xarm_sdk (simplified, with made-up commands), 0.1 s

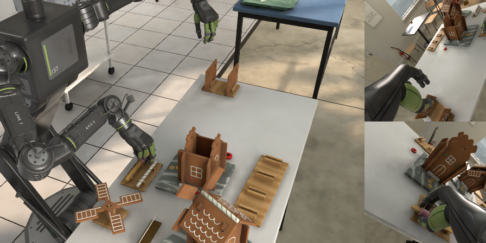R 435 -61 29, 1 0 -100, 100 0 1, 17, tips 15 30 124, 24 62 126, 6 63 125, -10 40 60, -21 39 55. L 462 405 286, 0 1 -100, -86 51 0, 30, tips 15 -24 124, 24 -70 126, 6 -69 125, -10 -40 66, -21 -39 60. Base. Camera 980 -945 954, -33 73 -60, 91 41 0
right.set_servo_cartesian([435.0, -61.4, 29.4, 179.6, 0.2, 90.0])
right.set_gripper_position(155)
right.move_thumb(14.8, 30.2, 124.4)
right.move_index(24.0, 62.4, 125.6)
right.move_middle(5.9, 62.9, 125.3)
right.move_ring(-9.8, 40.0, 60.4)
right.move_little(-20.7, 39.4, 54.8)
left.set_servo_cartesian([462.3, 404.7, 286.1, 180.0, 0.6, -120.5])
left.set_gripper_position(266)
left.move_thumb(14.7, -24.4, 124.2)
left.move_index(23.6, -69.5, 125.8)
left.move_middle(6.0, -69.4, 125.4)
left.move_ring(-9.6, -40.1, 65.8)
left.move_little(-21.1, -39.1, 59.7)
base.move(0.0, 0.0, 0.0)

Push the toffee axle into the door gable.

right.set_servo_cartesian([434.1, -61.3, 36.4, 179.6, 0.2, 90.0])
right.set_gripper_position(25)
right.move_thumb(15.9, 42.7, 120.9)
right.move_index(22.7, 56.3, 123.9)
right.move_middle(5.7, 58.0, 123.5)
right.move_ring(-9.9, 40.3, 58.2)
right.move_little(-20.8, 39.4, 54.1)
left.set_servo_cartesian([462.4, 404.9, 286.0, 180.0, 0.6, -120.5])
left.set_gripper_position(268)
left.move_thumb(14.9, -24.2, 124.3)
left.move_index(23.6, -69.6, 125.7)
left.move_middle(6.0, -69.5, 125.4)
left.move_ring(-9.7, -40.2, 65.3)
left.move_little(-20.9, -39.0, 59.7)
